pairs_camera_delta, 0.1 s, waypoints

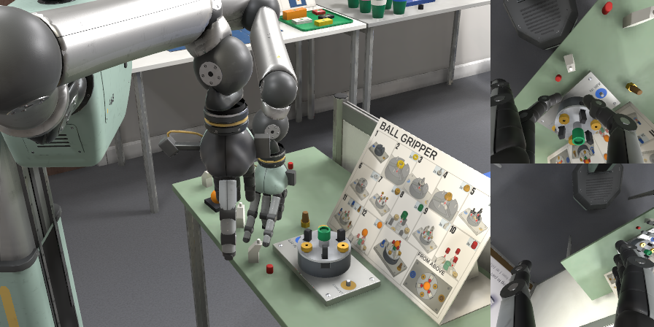R -19 79 934, 4 89 46, 5 -47 88, 126, tips 0 -75 145, 23 74 147, 0 74 147, -23 74 147. L 63 126 1438, 5 89 46, 41 -44 80, 32, tips 0 26 145, 23 -97 134, 0 -24 147, -23 -99 133. Base. Camera 897, -4 -89 -46

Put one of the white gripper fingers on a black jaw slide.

R: position x=+0 y=+0 z=+0 rotation rx=-0.1 ry=+0.0 rz=-0.1 index index_x=+0 index_y=+0 index_z=+0 | L: position x=-43 y=+26 z=+24 rotation rx=-0.9 ry=-18.1 rz=-9.0 grip=-2 thumb thumb_x=+0 thumb_y=-1 thumb_z=+0 index index_x=+0 index_y=-5 index_z=-5 middle middle_x=+0 middle_y=+1 middle_z=+0 ring ring_x=+0 ring_y=-3 ring_z=-3 | base forward=+0 left=+0 turn_left=+0.0
